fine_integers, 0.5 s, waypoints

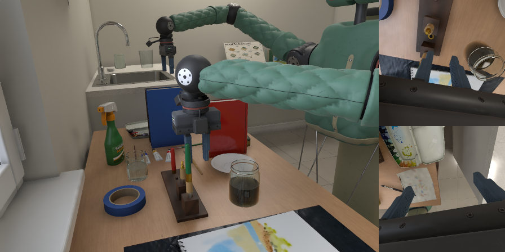R 659 -555 268, 0 0 -100, 0 -100 0, 110. L 831 199 141, -1 0 -100, -99 13 1, 31. Base. Camera 1076 780 439, -34 -88 -32, -93 38 -4
65893,-55540,26767,-31399,-2,21,11000,83122,19898,14140,20667,-23627,-82,3131,0,0,0

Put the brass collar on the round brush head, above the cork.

65926,-55522,26751,-31416,-1,19,11000,83157,19889,4713,20640,-23720,16,9019,4,-24,-5
